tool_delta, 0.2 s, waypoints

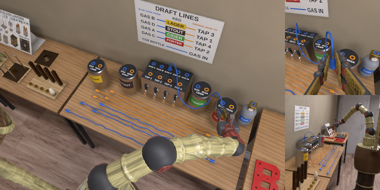R 354 1123 577, 6 51 86, 100 -1 -7, 17. Base. Camera 2242, -5 85 53, 100 6 0

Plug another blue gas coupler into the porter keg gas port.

R531527544485530505484 B500500500
